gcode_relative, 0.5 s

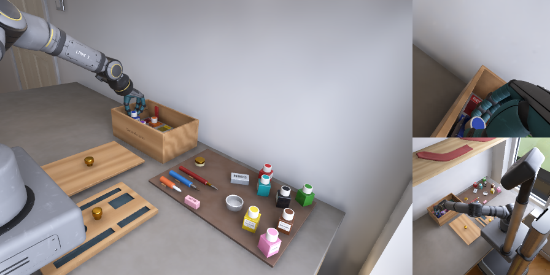R 571 326 90, 1 18 -98, 100 -4 0, 16, tips 13 24 104, 18 51 106, 3 54 105. Base. Camera 47 -443 472, 70 55 -46, 65 -75 9

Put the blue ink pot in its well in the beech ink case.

G91 G1 X0.4 Y0.1 Z-20.2 A0.0 B0.0 C0.0 S0.9
